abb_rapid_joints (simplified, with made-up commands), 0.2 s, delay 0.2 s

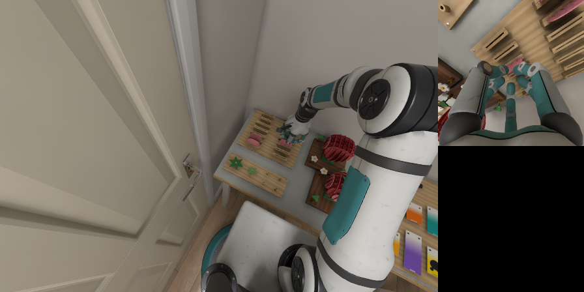R joints -17 35 104 0 41 17, 567 155 100, 0 0 -100, 100 -1 0, 25, tips 0 -20 146, 19 -6 147, 12 17 146, -12 17 147, -19 -6 147. Torso joints 710. Base. Camera 0 220 831, 44 24 -87, 48 -88 0
MoveAbsJ [-16.8,35.4,104.1,0.4,40.6,16.8], v10, fine, tool0;
g_MoveTo 25.3;
Set_thumb [0.0,-20.3,146.4];
Set_index [19.2,-6.0,146.9];
Set_middle [12.3,16.6,146.3];
Set_ring [-12.3,16.9,146.8];
Set_little [-19.5,-6.1,146.8];
Set_torso [710.2];
Set_base [0.0,0.0,0.0];

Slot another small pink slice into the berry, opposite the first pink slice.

MoveAbsJ [-16.7,38.9,103.8,0.6,37.4,16.5], v80, fine, tool0;
g_MoveTo 25.7;
Set_thumb [0.0,-20.4,146.4];
Set_index [19.0,-6.0,146.9];
Set_middle [12.8,16.7,146.6];
Set_ring [-12.6,17.5,147.1];
Set_little [-19.6,-6.1,146.8];
